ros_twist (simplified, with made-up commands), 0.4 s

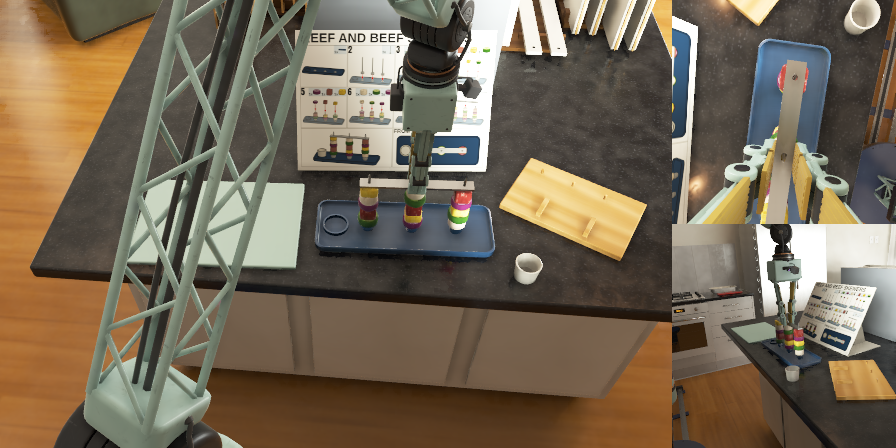R 636 -324 158, 0 0 -100, -100 -3 0, 22. Camera -220 -251 1018, 65 6 -76, 9 -100 -1

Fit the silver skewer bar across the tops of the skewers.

twist: {linear: {x: 0.000, y: 0.000, z: -0.001}, angular: {x: 0.00, y: 0.00, z: 0.00}}
gripper: {position: 0.062}
